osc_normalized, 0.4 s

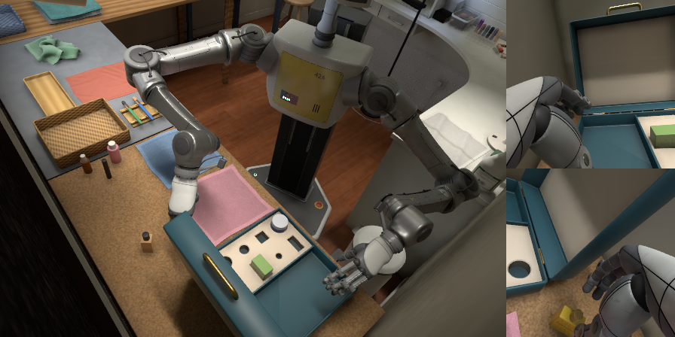R 694 -91 139, 0 -1 -100, 94 33 0, 42, tips 14 21 134, 26 80 136, 7 79 136, -11 44 71. L 615 324 151, 27 -54 -80, -94 5 -34, 104, tips 9 10 133, 25 -112 135, 6 -113 135, -11 -113 131. Base. Camera 1119 234 1016, -61 -23 -76, -46 88 11

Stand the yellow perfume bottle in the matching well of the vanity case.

[0.076, -0.032, -0.036, 0.008, -0.004, 0.024, 0.19, 0.000, 0.000, 0.000, 0.000, 0.000, 0.000, 0.000, 0.000, 0.000, 0.000, 0.000, 0.000, 0.002, 0.001, -0.002, 0.000, 0.000, 0.000, -1.00, 0.000, 0.000, 0.000, 0.000, 0.000, 0.000, 0.000, 0.000, 0.000, 0.000, 0.000, 0.000, 0.000, 0.000, 0.000]
